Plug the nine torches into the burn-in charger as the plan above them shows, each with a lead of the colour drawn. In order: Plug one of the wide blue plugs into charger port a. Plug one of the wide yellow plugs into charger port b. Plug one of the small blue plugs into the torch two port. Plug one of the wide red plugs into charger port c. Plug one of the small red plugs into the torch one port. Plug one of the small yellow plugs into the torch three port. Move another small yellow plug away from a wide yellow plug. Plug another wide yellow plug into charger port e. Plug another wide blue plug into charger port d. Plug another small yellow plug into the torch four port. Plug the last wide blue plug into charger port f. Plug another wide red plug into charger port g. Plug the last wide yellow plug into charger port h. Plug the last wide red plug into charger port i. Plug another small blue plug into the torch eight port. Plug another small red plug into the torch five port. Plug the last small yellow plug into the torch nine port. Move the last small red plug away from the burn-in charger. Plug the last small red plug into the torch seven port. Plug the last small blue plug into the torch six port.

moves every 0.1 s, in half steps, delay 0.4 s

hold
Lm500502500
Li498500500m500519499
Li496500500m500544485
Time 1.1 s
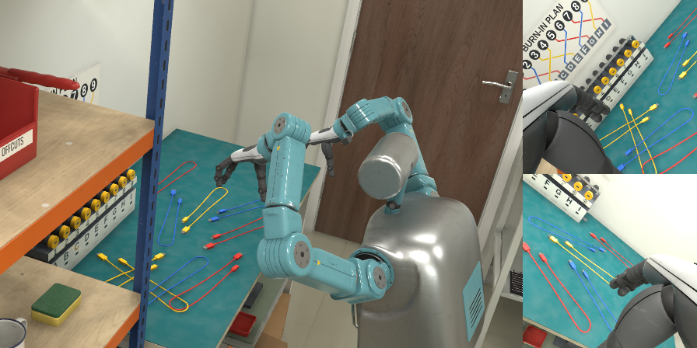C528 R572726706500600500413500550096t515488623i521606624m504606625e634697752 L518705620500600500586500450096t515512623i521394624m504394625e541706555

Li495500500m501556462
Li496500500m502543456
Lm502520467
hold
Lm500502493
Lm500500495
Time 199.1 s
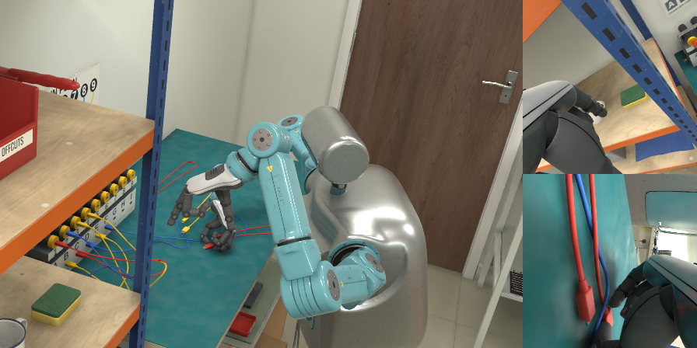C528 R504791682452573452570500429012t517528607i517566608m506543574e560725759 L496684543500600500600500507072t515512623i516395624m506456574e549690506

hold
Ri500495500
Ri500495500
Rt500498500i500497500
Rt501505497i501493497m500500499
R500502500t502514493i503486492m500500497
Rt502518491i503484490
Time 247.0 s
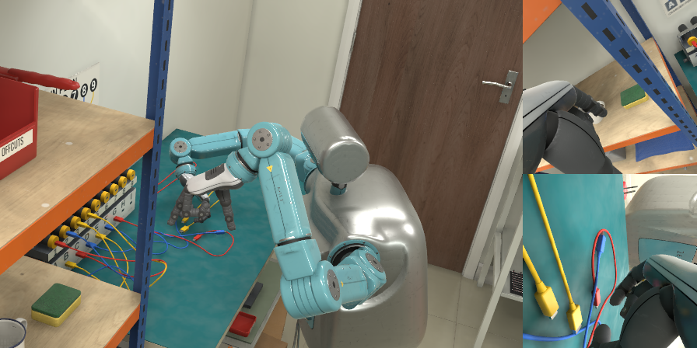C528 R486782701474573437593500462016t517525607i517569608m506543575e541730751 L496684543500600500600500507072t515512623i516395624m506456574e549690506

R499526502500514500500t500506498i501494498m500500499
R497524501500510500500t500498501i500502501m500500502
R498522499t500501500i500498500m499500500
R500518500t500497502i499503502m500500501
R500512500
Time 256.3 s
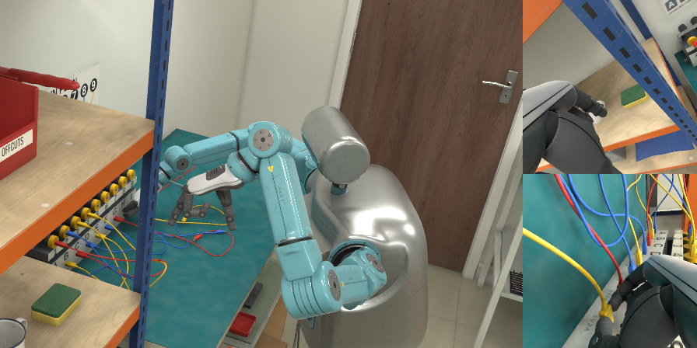C528 R440782704439576521474507404005t519533606i518559608m506545563e536729748 L496684543499600500600501507072t515512623i516395624m506456574e549690506

R493500506502500501500
hold
hold
R491500507
R488500508
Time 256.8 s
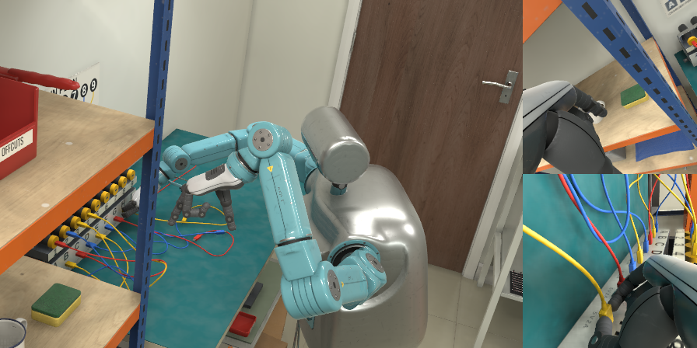C528 R439782705439576522475508404005t519533606i518559608m506545563e535729748 L496684543500600500600500507072t515512623i516395624m506456574e549690506

hold
hold
R495500507
R500500504t499515492i503485491
Rt499505498i501494498
Rt500499500i500501500
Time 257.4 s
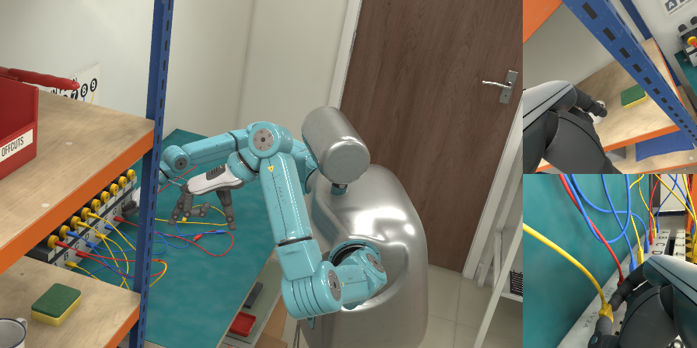C528 R439782705439576523475509404005t520533606i518559608m506545563e535729748 L496684543499600500600501507072t515512623i516395624m506456574e549690506

Rt500498500
Rt500497501i499502500
Rt500497501i499502500
R502500501t499496500i499505500m500499502
Ri499506499m500499505
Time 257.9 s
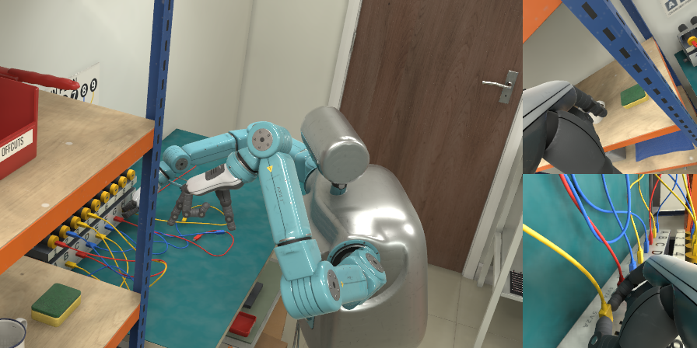C528 R439782705438575523475509404005t519532606i518560608m506545563e535729748 L496684543500600500600500507072t515512623i516395624m506456574e549690506

Rm500500506
Rt499500500i500501500m500500506
Rm500500506
R505494498t499500500m500499505
R513486494m500499504
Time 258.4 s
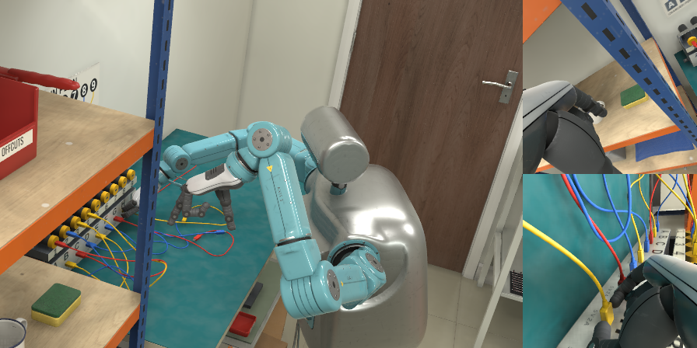C528 R439782705438575523474509404012t519528607i517565608m506545565e535729748 L496684543500600500600500507072t515512623i516395624m506456574e549690506

R525480491
R539478488
R557476482
R570474476t500498500i500502500
R575476474
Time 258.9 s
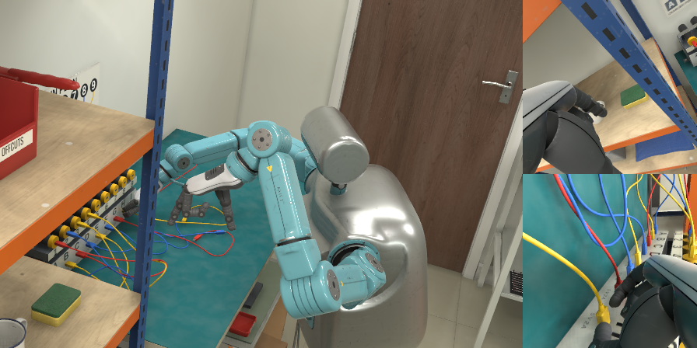C528 R440781705439576523475508404013t518527607i517567608m506544573e536728749 L496684543500600500600500507072t515512623i516395624m506456574e549690506

R575480474
R565484477
R552486482
R537490487
R525494493
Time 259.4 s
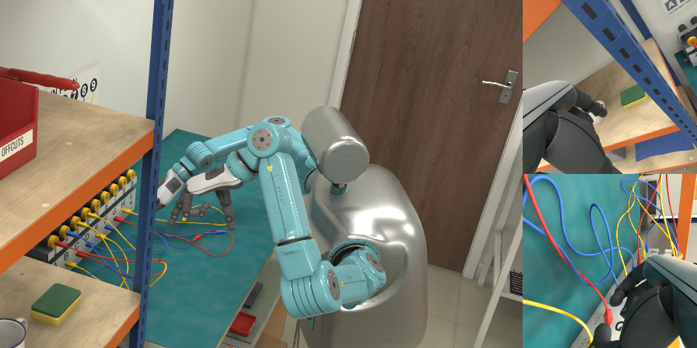C528 R455774699438575523474509404015t518526607i517568608m506543574e546725754 L496684543500600500600500507072t515512623i516395624m506456574e549690506

R510498496
R503500499
hold
hold
R500496500 L500496500
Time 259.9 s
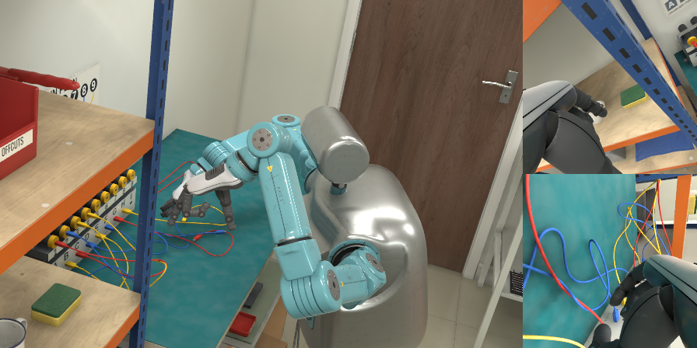C528 R468771695438575523474508404015t518526607i517568608m506543574e553724757 L496684543500600500600500507072t515512623i516395624m506456574e549690506

R500484500e503490499 L503484499e501488503
R502468501e505478498 L504470500e503474503
R503456499e508468497 L506456500499500502500e507460505
R502448501e506464496 L504448500e508454507
R500440500499500502500e506464496 L500440500e504448512
R500444500e506464496 L498444499e504450512
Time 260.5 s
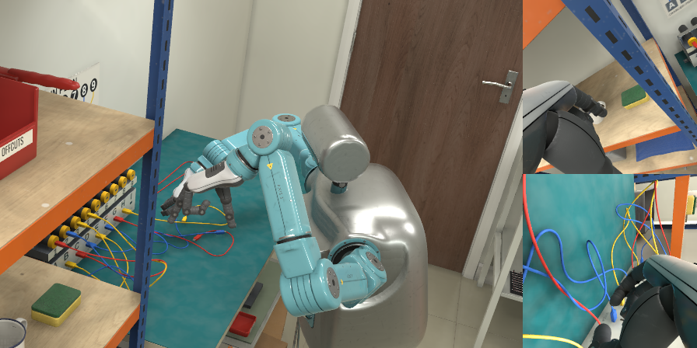C528 R468769695438575523475509404015t518526607i517568608m506543574e554723757 L496682543500600500600500507072t515512623i516395624m506456574e549689506

R500452500500500500500e504466495 L500450500e503456510
R500454500e502466494 L500454500e503458508
R500454500e502466494 L497456501e503458508
R500458500e502466494 L498458499e506458507
R498462499e502470494 L498462499e504462506
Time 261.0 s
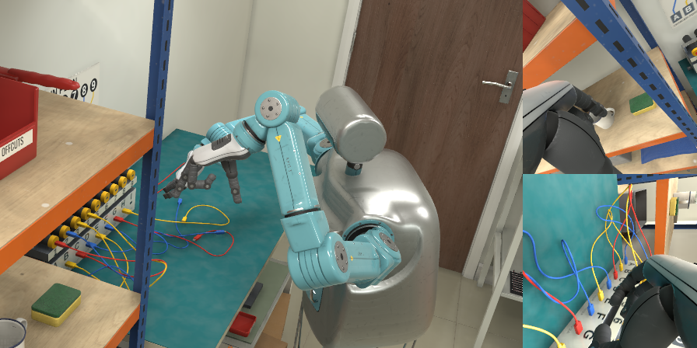C528 R469755695438575523474508404015t518526607i517568608m506543574e556714756 L497668543499600500600501507072t515512623i516395624m506456574e550676509

R498460499e502472494 L497460501e503462508
R498464499e502476494 L496464500e501464507
R499474502501500498500e503480493 L496474500e504470501
R500490500e502492494 L496490499501500498500e503484497
hold
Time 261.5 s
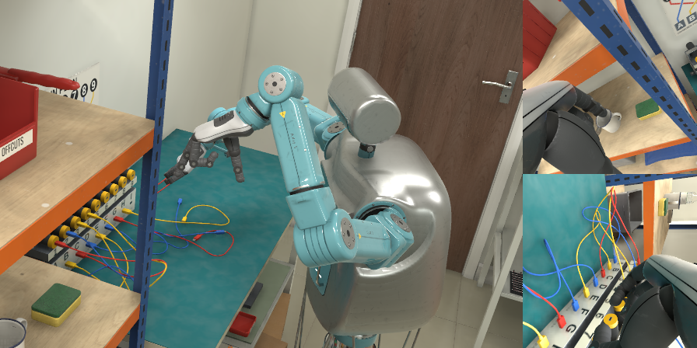C528 R469744695438575523475508404015t518526607i517568608m506543574e556705755 L497657543499600500600501507072t515512623i516395624m506456574e551665511

R498502499 L498502499500500500500
hold
hold
hold
R501506507
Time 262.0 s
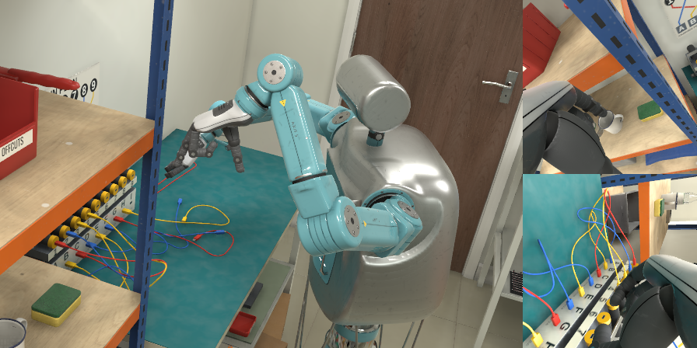C528 R469739695439576523475509404015t518526607i517568608m506543574e557701753 L496652543500600500600500507072t515512623i516395624m506456574e552659511

R502516518499502497500
R503526529498508495500
R505532536497516490500
R504538543493524484500
R501540546491532479500
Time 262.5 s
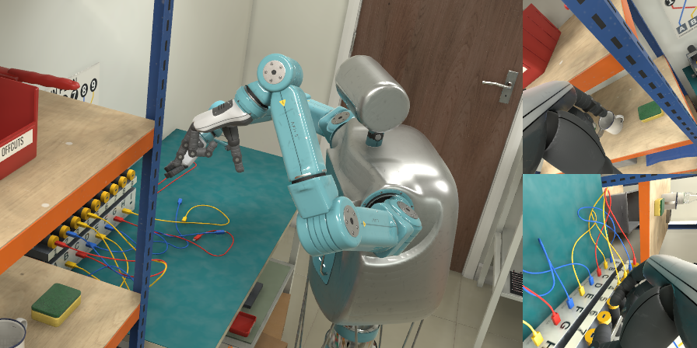C528 R469739696439576523475509404015t518526607i517568608m506543574e557701753 L496651543500600500600500507072t515512623i516395624m506456574e552659512

R501540546486540475500
R500538543483546474500
R500536543481550473500
R500534543478550474500
R498532542475550477500
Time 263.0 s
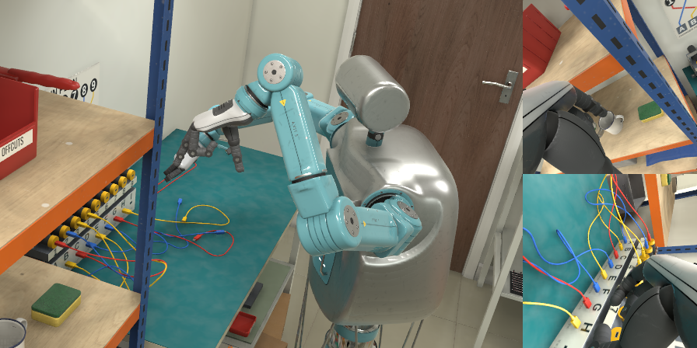C528 R470748706452583528459508409015t518526607i517568608m506543574e560701754 L496651543500600500600500507072t515512623i516395624m506456574e552659512

R498532542471550480500
R498530542471550482500
R498530542470550484500
R497530544468550489500
R497530546467550491500
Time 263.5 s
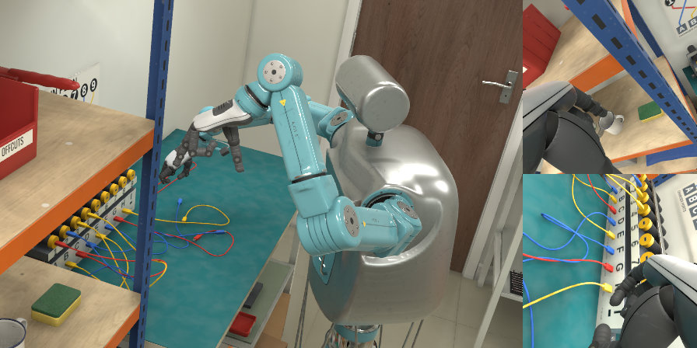C528 R471759718489597522422506437015t518526607i517568608m506543574e559703754 L496651543500600500600500507072t515512623i516395624m506456574e552659512

R496530548465550495500
R496530548465550497500
R496530552465550501500
R491528555466550504500
R484522556469548507500
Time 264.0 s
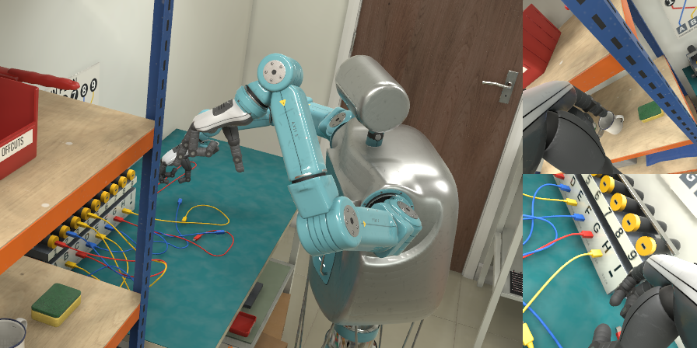C528 R471767728506600493403504477015t518526607i517569608m506543574e560705754 L496651543500600500600500507072t515512623i516395624m506456574e552659512

R473516556470544510500
R467516556475538509500
R464518552482532508500
R465526544489522506500
R471532534494512504500
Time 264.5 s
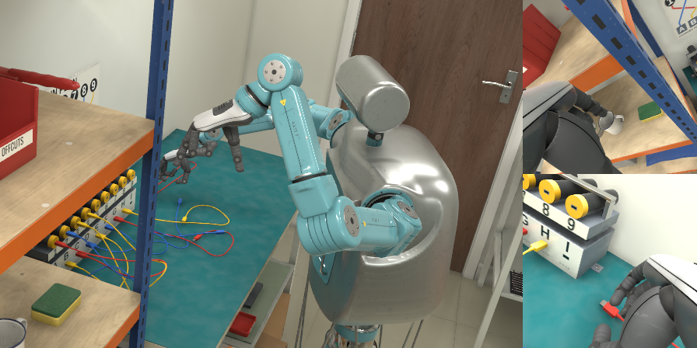C528 R469774740495593464402501518015t518526607i517569608m506543574e564707755 L496651543500600500600500507072t515512623i516395624m506456574e552659512

R480532522
R488526513
R496516505
hold
hold
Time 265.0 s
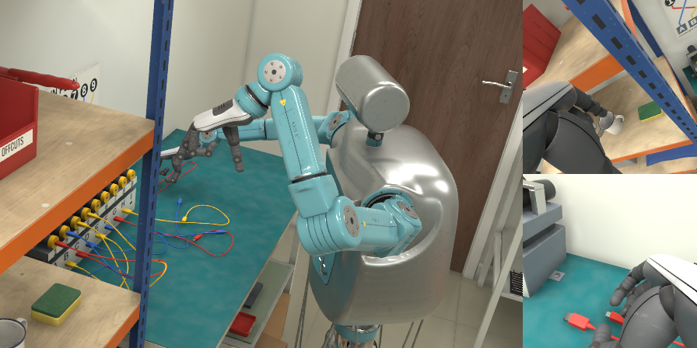C528 R459779752479585452409501541015t518526607i517569608m506543574e558716749 L496651543500600500600500507072t515512623i516395624m506456574e552659512

hold
R495504491
R491510484
R487518473e488504493
R485526468
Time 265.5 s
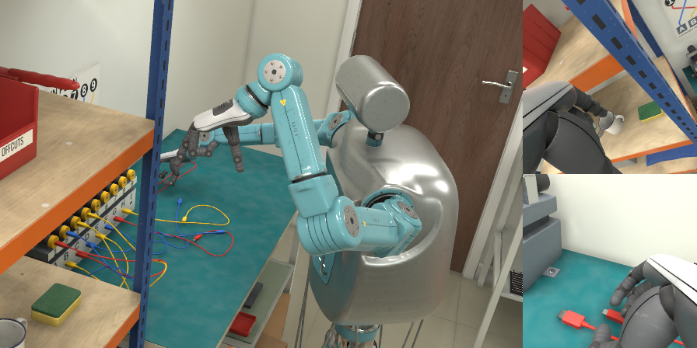C528 R458783754479586453409500541015t518526607i517569608m506543574e555719746 L496651543500600500600500507072t515512623i516395624m506456574e552659512

R484530470502498501500
R490532477
R494526487
R500520496
R500512500
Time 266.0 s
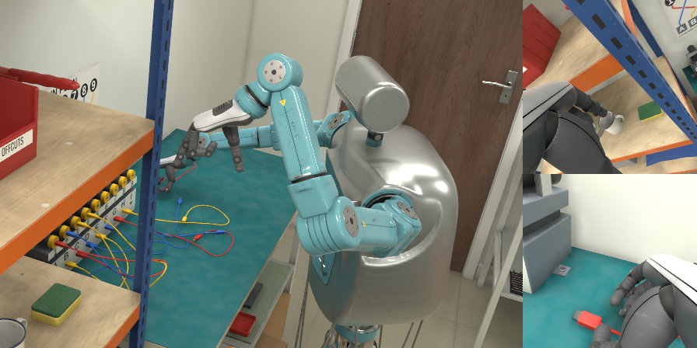C528 R455787748479586453409500541015t518526607i517569608m506543574e553721744 L496651543500600500600500507072t515512623i516395624m506456574e552659512

hold
hold
Rt500503500i500497500
Rt500505500i500495500
hold
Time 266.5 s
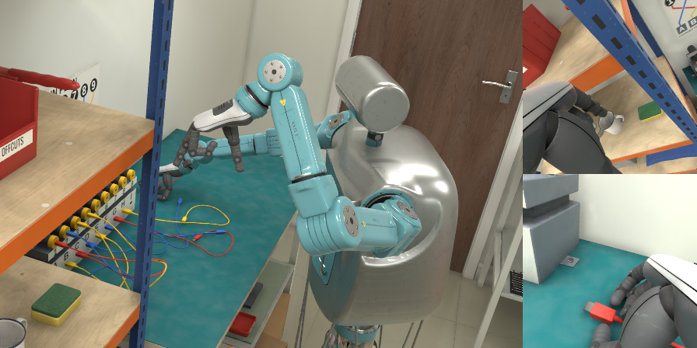C528 R454792746479586453409500541016t518525607i517568608m506543574e550724740 L496651543500600500600500507072t515512623i516395624m506456574e552659512

Ri501495500
Ri501495500
Rt499502500i500495500
Rt499502500i500495500
Rt499503500i500495500
Rt500502498i501497498
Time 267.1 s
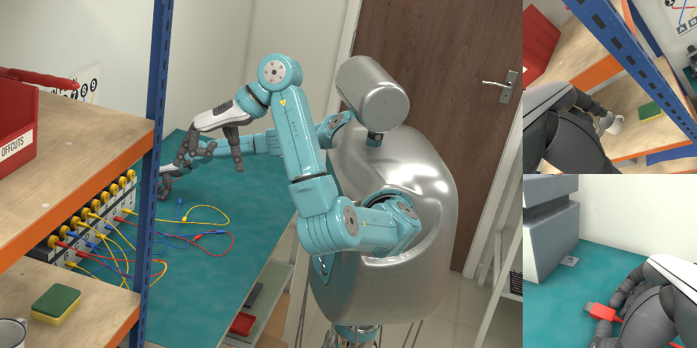C528 R454792746479586453409500541009t518530607i518564608m506543574e550724740 L496651543500600500600500507072t515512623i516395624m506456574e552659512

Rt501510495i502490494m500500497
Rt502517490i504484489
Rt502514493i503486492m500500497
Rt500510495i502490494m500500497
Rt500507496i502492495m500500497
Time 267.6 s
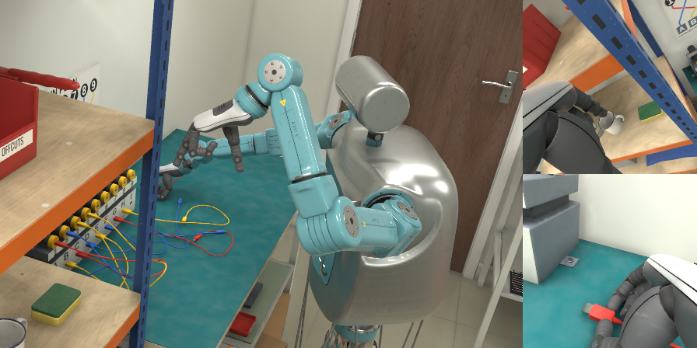C528 R454792746479586453409500541005t518531607i518559608m506543574e550724740 L496651543500600500600500507072t515512623i516395624m506456574e552659512

Rm500500497
Rm500500497
Rm500500497
Rm500500497
Rm500500497
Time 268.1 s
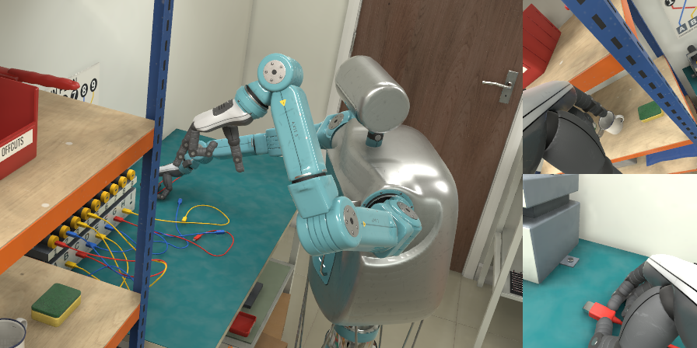C528 R454793746479586453409500541004t519532606i518559608m506544569e550724740 L496651543500600500600500507072t515512623i516395624m506456574e552659512

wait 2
R500490500m500501498
R500478500
R504464495
R509456488500502500500
R515456484500508500500t499508496i501490495
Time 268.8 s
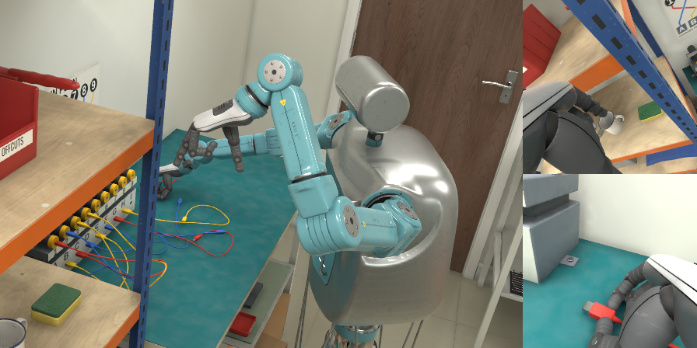C528 R454793746479586453409500541004t519533606i519559608m507544564e550724740 L496651543500600500600500507072t515512623i516395624m506456574e552659512

R522464478498516499500t500510495i502488494
R522474477498522499500t500512493i502487492
R520478478498524499500t501514492i503485490
R517482479498526499500t501516490i503483488e530498512
R522482477498536499500t501518489i504482487e532516506
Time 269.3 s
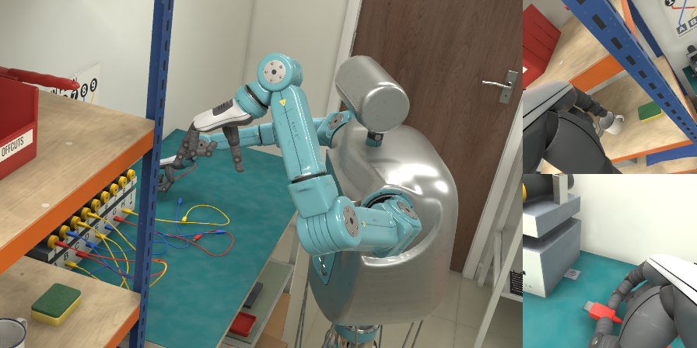C528 R456784744478586455410499543004t519533606i519559608m507545562e555717747 L496651543500600500600500507072t515512623i516395624m506456574e552659512

R526482472501548498500
R528482468502556501500
R529486466502562501500
R527494464500564500500 L500500500
R526498463500564500500
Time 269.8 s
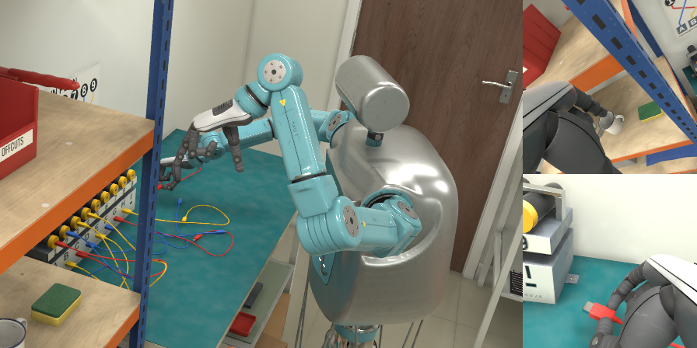C528 R461778738468586460423501563004t519533606i519559608m507545562e564713753 L496651543500600500600500507072t515512623i516395624m506456574e552659512

R521504459501564498500
R514508454499564497500e448564432
R507510449499560497500e441558422
R504512448499558497500e438550413
R497512447499552497500
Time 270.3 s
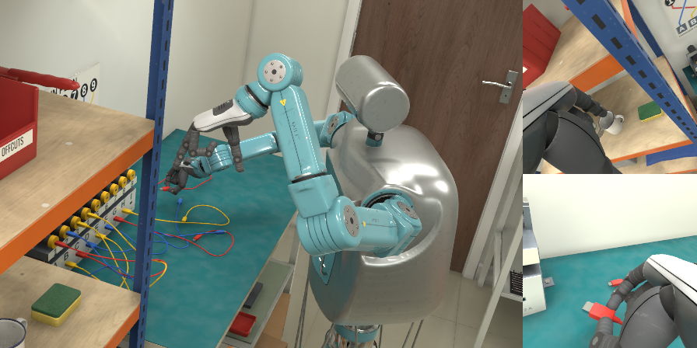C528 R467775731453586480462500592004t519533606i519559608m507545562e564723748 L496651543500600500600500507072t515512623i516395624m506456574e552659512

R492512449501542498500
R486512454501530496500t501515491i503483489
R481512462501520498500t500511494i502487492m500501499
R471514476500510500500t500507496i502490494
R462514491500504500500t500506496i502491494
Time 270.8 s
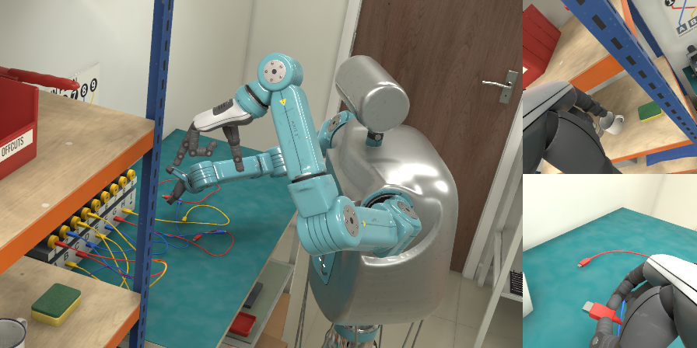C528 R470776720450586507516501599004t519533606i519559608m507545562e550738728 L496651543500600500600500507072t515512623i516395624m506456574e552659512

R463512500
R470510505t500507496i501490494m500500501
R483506504t500506497i501491495
R493500501
hold
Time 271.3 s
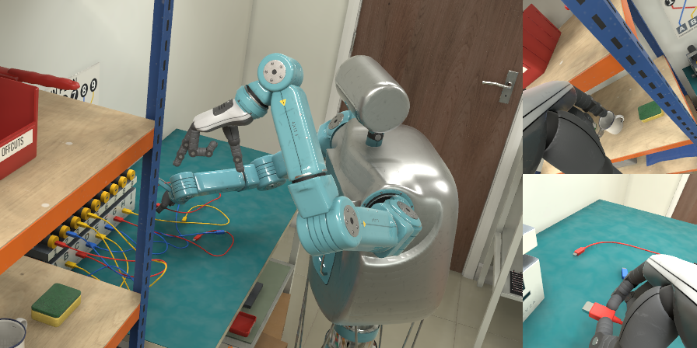C528 R464780711454587518536501593005t519533606i519559608m506546562e540739713 L496651543500600500600500507072t515512623i516395624m506456574e552659512

hold
R499500502
R494502504
R485504505500498500500
R475506507500494500500
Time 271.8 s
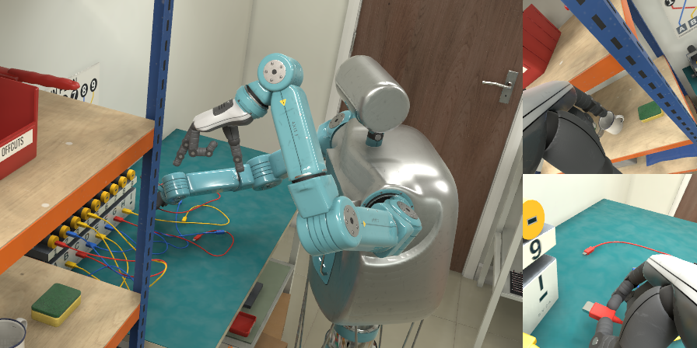C528 R460781712454587517536501593005t518533606i518559608m506546562e537738710 L496651543500600500600500507072t515512623i516395624m506456574e552659512

R470506510500492500500
R468506511502492501500
R466506510502492501500
R468506511
R472502510t500508495i502489493
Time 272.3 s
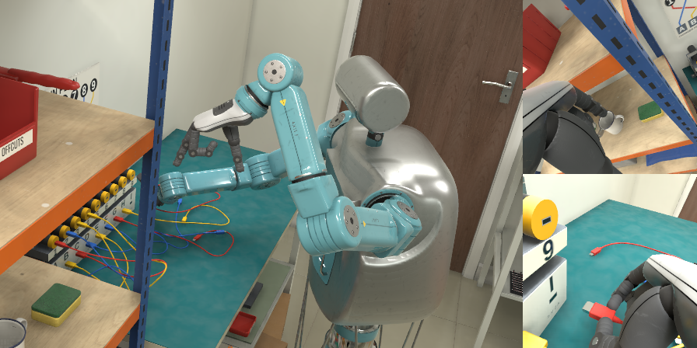C528 R456782713453587516534500594005t518533606i518559608m506546562e536737710 L496651543500600500600500507072t515512623i516395624m506456574e552659512

R481502505t500508496i502490494
R488500504t500506497i502491495
hold
Ri501491495
Rt500508495i501489493
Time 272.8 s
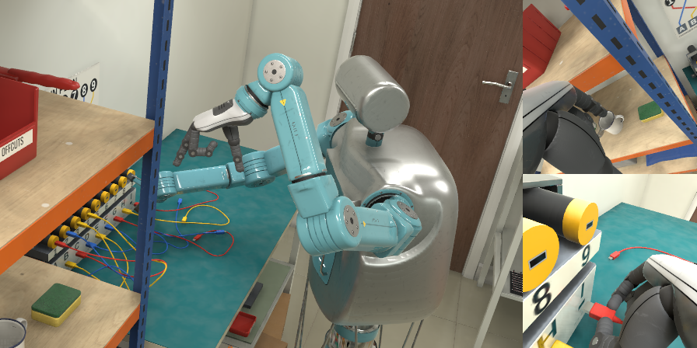C528 R448784716453587515530500595005t518533606i518559608m506546562e532734706 L496651543500600500600500507072t515512623i516395624m506456574e552659512

R497500501500498500500t501510494i502487492
Rt501512493i503486491
Rt502514492i503484490
Rt502516491i502482488
hold
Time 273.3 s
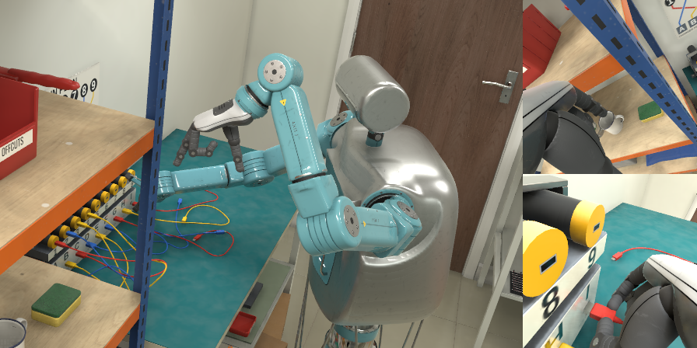C528 R447784716452587515530500595005t518533606i518559608m506546562e531733705 L496651543500600500600500507072t515512623i516395624m506456574e552659512

hold
Rt502515491i504483489
Rt502517490i504482488
hold
hold
